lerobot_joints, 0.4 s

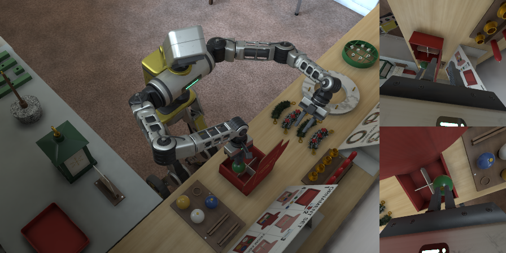R joints 111 24 -103 101 -84 81 -96, 455 -68 1006, 20 -4 -98, -17 -99 1, 10. L joints 92 43 -74 64 -64 91 -63, 548 209 1067, 0 -57 -82, 100 1 0, 30. Torso joints 394. Base. Camera 795 -673 2299, -39 38 -84, 70 71 -1
{"right_j1.pos": 110.7, "right_j2.pos": 24.5, "right_j3.pos": -103.2, "right_j4.pos": 100.9, "right_j5.pos": -84.0, "right_j6.pos": 81.5, "right_j7.pos": -95.6, "right_grip.pos": 9, "left_j1.pos": 92.0, "left_j2.pos": 42.6, "left_j3.pos": -74.2, "left_j4.pos": 64.5, "left_j5.pos": -64.1, "left_j6.pos": 91.5, "left_j7.pos": -63.2, "left_grip.pos": 28, "t1.pos": 394.4, "forward.pos": 0.0, "left.pos": 0.0, "turn_left.pos": 0.0}

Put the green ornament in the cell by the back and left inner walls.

{"right_j1.pos": 106.5, "right_j2.pos": 6.4, "right_j3.pos": -102.2, "right_j4.pos": 78.8, "right_j5.pos": -83.8, "right_j6.pos": 81.3, "right_j7.pos": -99.1, "right_grip.pos": 6, "left_j1.pos": 93.0, "left_j2.pos": 42.8, "left_j3.pos": -76.4, "left_j4.pos": 64.6, "left_j5.pos": -62.7, "left_j6.pos": 90.6, "left_j7.pos": -63.6, "left_grip.pos": 28, "t1.pos": 395.6, "forward.pos": 0.0, "left.pos": 0.0, "turn_left.pos": 0.0}
